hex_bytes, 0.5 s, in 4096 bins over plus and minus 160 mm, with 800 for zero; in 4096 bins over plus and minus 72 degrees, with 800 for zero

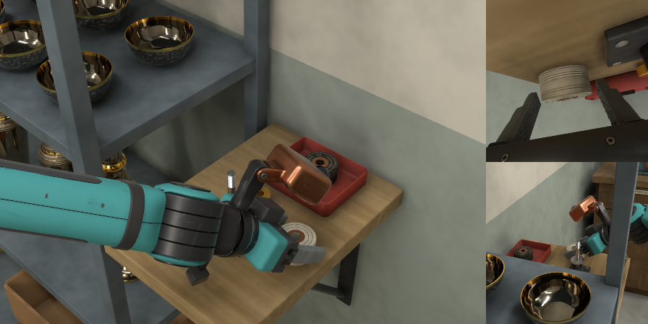R 71 679 654, 65 59 48, -60 0 80, 72. Camera 708, 0 64 77, 100 1 0

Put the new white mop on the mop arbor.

8177FB80D8008008008C3
